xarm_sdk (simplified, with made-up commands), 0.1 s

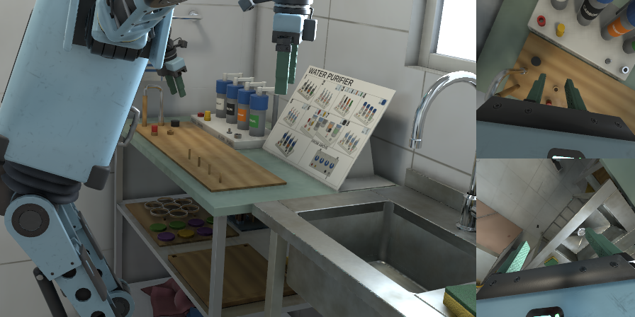R 334 -371 353, 0 0 -100, 42 91 0, 110. L 299 608 143, 33 17 -93, 45 -89 -1, 38. Base. Camera -36 -1454 543, 25 93 -28, 97 -24 6
right.set_servo_cartesian([333.7, -370.8, 353.3, -179.9, -0.3, 155.0])
right.set_gripper_position(850)
left.set_servo_cartesian([299.3, 608.2, 143.5, -179.7, -21.8, 26.9])
left.set_gripper_position(296)
base.move(0.0, 0.0, 0.0)

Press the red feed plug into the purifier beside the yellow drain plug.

right.set_servo_cartesian([333.7, -370.8, 352.8, -179.9, -0.3, 155.0])
left.set_servo_cartesian([250.3, 578.1, 133.9, -179.7, -21.4, 26.9])
base.move(0.0, 0.2, 0.0)
